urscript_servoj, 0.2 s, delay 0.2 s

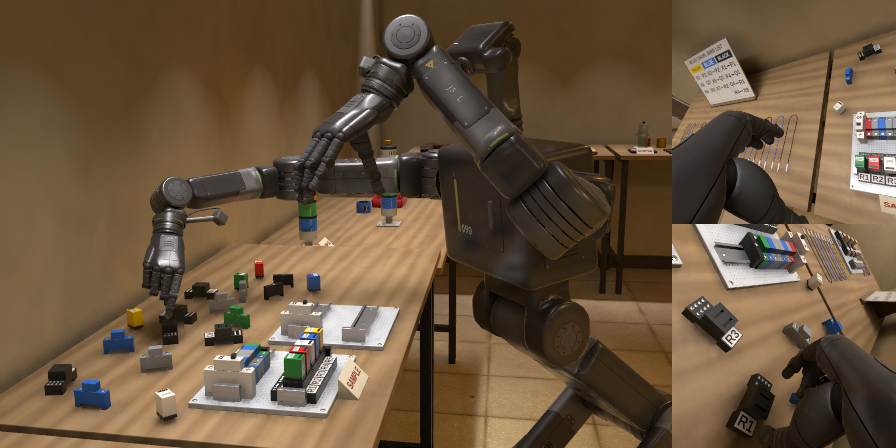R joints 96 34 -91 52 121 -64 -74, 661 -218 66, 18 -4 -98, 17 99 0, 37, tips 15 11 124, 15 83 126, 6 44 74, -10 40 66, -21 39 59. L joints 105 45 -50 103 74 -112 48, 486 232 338, 0 0 -100, -100 0 0, 96, tips 15 12 123, 21 -106 124, 4 -106 125, -13 -107 122, -28 -104 102. Torso joints 221. Base. Camera 901 1178 502, -39 -90 -20, -92 40 -3
servoj([1.6669, 0.5924, -1.5872, 0.9013, 2.1135, -1.1236, -1.2857]) # right
rq_move(157) # right
set_thumb([0.015, 0.011, 0.124]) # right
set_index([0.015, 0.083, 0.126]) # right
set_middle([0.006, 0.044, 0.074]) # right
set_ring([-0.010, 0.040, 0.066]) # right
set_little([-0.021, 0.039, 0.059]) # right
servoj([1.8320, 0.7826, -0.8723, 1.7938, 1.2848, -1.9534, 0.8343]) # left
rq_move(0) # left
set_thumb([0.015, 0.012, 0.123]) # left
set_index([0.021, -0.106, 0.124]) # left
set_middle([0.004, -0.106, 0.125]) # left
set_ring([-0.013, -0.107, 0.122]) # left
set_little([-0.028, -0.104, 0.102]) # left
set_torso([0.221])
set_base([0.000, 0.000, 0.0000])

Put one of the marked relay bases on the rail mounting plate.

servoj([1.6531, 0.5959, -1.5829, 0.9071, 2.1093, -1.1050, -1.2874]) # right
set_index([0.015, 0.082, 0.125]) # right
set_middle([0.006, 0.044, 0.073]) # right
set_base([0.000, 0.000, -0.0001])
